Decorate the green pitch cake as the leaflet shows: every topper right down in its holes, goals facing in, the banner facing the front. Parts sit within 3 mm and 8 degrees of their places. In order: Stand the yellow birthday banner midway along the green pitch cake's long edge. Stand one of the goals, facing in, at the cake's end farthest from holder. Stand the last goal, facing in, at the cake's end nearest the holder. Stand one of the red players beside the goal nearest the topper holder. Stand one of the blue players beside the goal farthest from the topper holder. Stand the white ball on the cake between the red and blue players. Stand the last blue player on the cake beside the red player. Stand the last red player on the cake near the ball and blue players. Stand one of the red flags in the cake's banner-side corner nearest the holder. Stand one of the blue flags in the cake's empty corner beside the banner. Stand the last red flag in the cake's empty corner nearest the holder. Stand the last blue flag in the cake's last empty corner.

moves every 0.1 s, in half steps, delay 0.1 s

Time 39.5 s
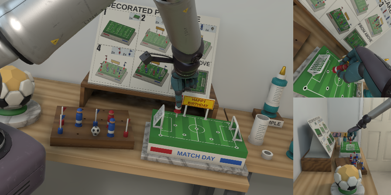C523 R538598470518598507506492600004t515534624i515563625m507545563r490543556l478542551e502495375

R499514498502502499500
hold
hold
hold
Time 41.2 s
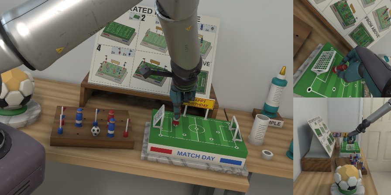C523 R538606470516598507507492599004t516534624i515563625m507545563r490543556l478542551e505499376

hold
hold
hold
hold
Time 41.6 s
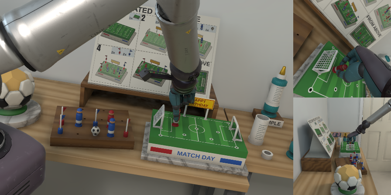C523 R538607470516598507507492599004t516534624i515563625m507545563r490543556l478542551e506500377

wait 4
R496498498t500504499i501495499
R496496498t500501500i500499500
R497494499t500498500i500502500
R499488498t500496500i500504500
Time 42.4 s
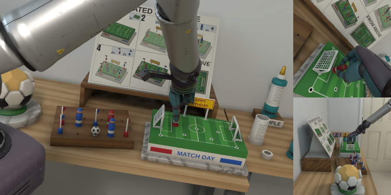C523 R537607470516598507507492599006t515533625i515564625m507545563r490543556l478542551e506500377

R499470498t500487500i500511500m500500502r500499502l500499501
R492448498t500486500i500511500m500499507r500496503l501497503
R461442492498494501500t500490500i500506500m499499508r500498506l500499504
R426448487496490500500m499499507r500499504l500499503
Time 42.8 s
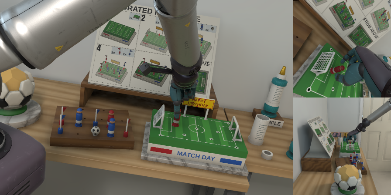C523 R536601470516598507506492599024t515520625i515575625m507544569r490540559l478539554e503496375

R392474481494486501500m500500505r500500503l500501504
R375498479494484501500m500500503r500500502l501499504
R365516477494484501500m500500502r500500502l501499504
R364524476494484501500r500500502
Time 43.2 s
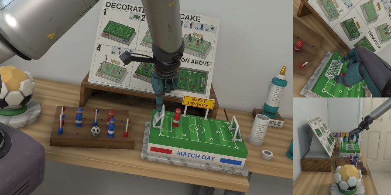C523 R517599466515599505498495600025t515519625i515574625m506544573r490540563l479539558e495488374

R364530476494482501500r500500502
R372536476494482501500t500501500r500500502
R395542481494486501500r500500502
R422542484497490502500
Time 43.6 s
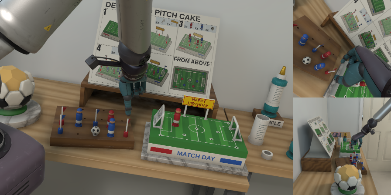C523 R494605462514599502487499599024t515519625i515574625m506543574r490540566l479539559e491485378

R456530491
R478516494
hold
hold
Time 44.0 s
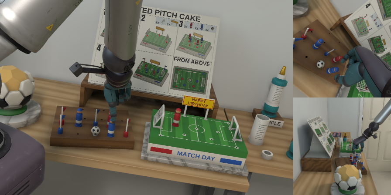C523 R490608461514599502486500599024t515520625i515574625m506543574r490540566l479539559e491486380

hold
R502524499499498498500t500506500i500495500
R503548501
R502558499i500495500
R500546500t500505500i500495500
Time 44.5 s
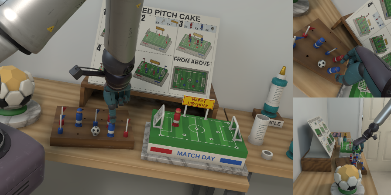C523 R491613462514599502485500599017t515525625i515570625m506543574r490540566l479539559e494490384

R499524498500500500500t500505500i500495500
Rt500505500i500495500
Rt500505500i500495500
Rt500505500i500495500
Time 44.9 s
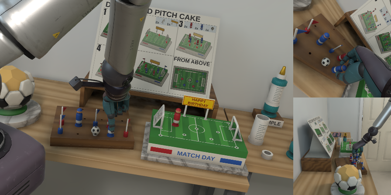C523 R491618462514599502485500599009t515530625i516565626m506543574r490540566l479539559e496492385

Rt499505500i500494500
Rt500502499i500497499
Rt501506498i501494498m500500499r500500499l500500499
Rt501511496i501490496m500500497r500500497l501500497
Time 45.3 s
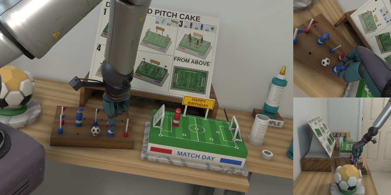C523 R491617462514599502485500599006t515532625i515562626m506543574r490540566l479539559e496492385

hold
Rt501511497i502490497m500500497r500500497l501501497
Rm500500497r500500497l501500497
Rm500500497l500500498
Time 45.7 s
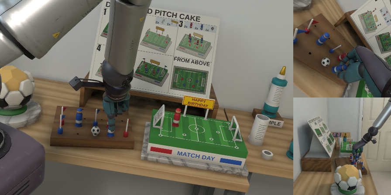C523 R491618462514599502485500599005t515533624i516561625m506544571r490540562l479539556e496492385

R499486498i501490497m500500497r500500497l500500498
R499462498t501509498i501491498m500500497l500500498
R499428498t500506499i500495499m500500497r500501498l500501498
R499398498t500505499l500501499
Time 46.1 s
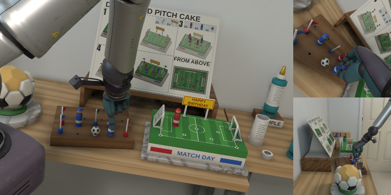C523 R491614462514599502485500599005t515533624i516562626m506544567r490540559l479539553e493489383

R511380499500502500500m500501500r499502500l500501500
R527376499500504500500m500500501l500501501
R558390501500506500500m500500502r500501501
R587416504503508501500
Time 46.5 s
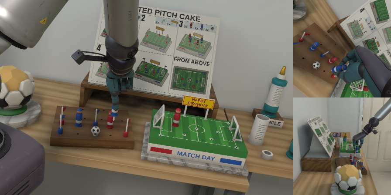C523 R494593462514599502487500599006t515532625i515562626m506544566r490542559l478541553e484479373

R613444505503508501500e517506474
R627466506503510501500e536520486
R635482506502510499500
R636494505502510499500
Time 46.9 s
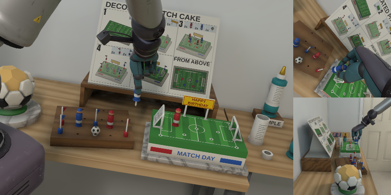C523 R511586463514599502491499600005t515532625i515562626m507544567r490542559l478541554e488481369

R635500506502508499500
R636502505502508499500t501507498i501493498m500500499
R635502506502508499500t501508498r500500499
R635502506502510499500t501509497i502491497m500500498l500500499
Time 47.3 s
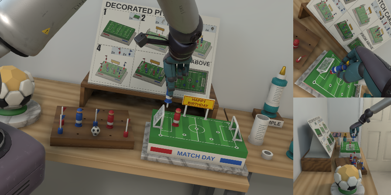C523 R537586465514599502497498600005t515533625i515562626m507544567r490542559l478541554e498489370

R635504506502510499500t501510497m500501498r500501498l500500498
R635504506502510499500t501511497i502490497m500501498r499501498l500501498
R626520507502510499500i501490497m500501498r499501498
R611544506502510499500t501510497m500500498
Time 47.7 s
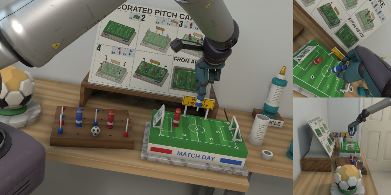C523 R560587467514599502502497600005t515533624i516562625m507545564r490543557l478542552e506500374

R583566504502508499500
R549576502502506499500
R522562502
R504536500501502497500t501509498i501491498r500500499l500500499
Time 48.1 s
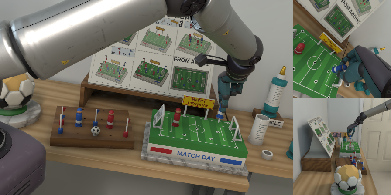C523 R571599468514599502506497600005t515533624i516562625m507545563r489543557l478542551e513511378

R499514498t501505499i501494499m500500501l501500500
Rt500504499i500495499m500500502r500499501l501499501
Rm500499503r500499503l501499503
Rm500499503
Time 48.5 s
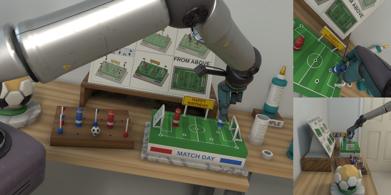C523 R571601468515599502507497600006t516532625i515562626m507545564r490542557l478541552e513512378

Rr500500502
R497498499502500499500
R497502502503500501500
R497506502
